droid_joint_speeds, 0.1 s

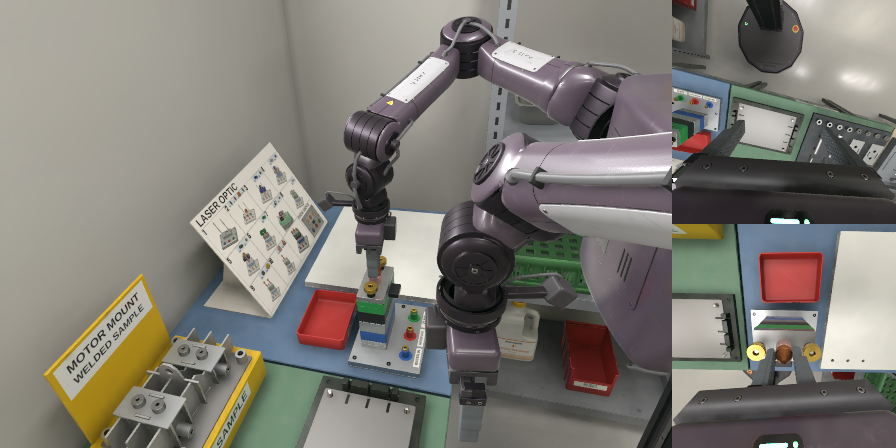R joints 109 49 -117 110 -73 6 -28, 455 -229 186, 1 0 -100, -7 -100 0, 24. L joints 151 34 -129 139 -54 32 -172, 323 131 303, 0 0 -100, 0 100 0, 110. Torso joints 828. Base. Camera 387 491 782, 15 -82 -56, -99 -12 -9

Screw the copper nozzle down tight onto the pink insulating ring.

[-0.10, 0.02, 0.07, -0.03, -0.02, -0.04, 2.02, 1.00, -0.03, -0.01, -0.02, 0.01, 0.02, -0.05, 0.00, 0.00, 0.015, 0.000, 0.000, 0.00]
